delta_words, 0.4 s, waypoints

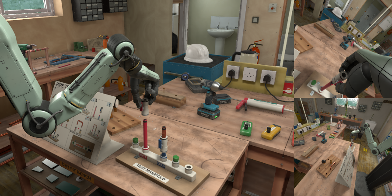R -19 378 917, 0 100 0, 65 0 76, 30, tips 20 31 148, 31 82 150, 8 80 150, -14 52 68. Base. Camera 1516, -1 37 93, 100 2 0

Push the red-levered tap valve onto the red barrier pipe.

R down 10 near 2 tipaway 0 close 15t501528491i498485496m499487495r500500500 B500500500
